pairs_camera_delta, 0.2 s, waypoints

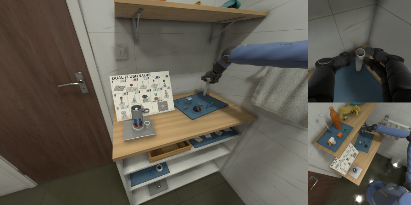R 481 -196 914, 22 14 97, 96 15 -24, 19, tips 0 -21 177, 15 21 178, -15 20 178. Base. Head 16 31. Camera 460, 0 -86 -51

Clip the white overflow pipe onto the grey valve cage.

position x=+0 y=+0 z=+0 grip=-16 thumb thumb_x=+0 thumb_y=+10 thumb_z=-5 index index_x=+0 index_y=-7 index_z=-3 middle middle_x=+0 middle_y=-8 middle_z=-4 | base forward=+0 left=+0 turn_left=+0.0
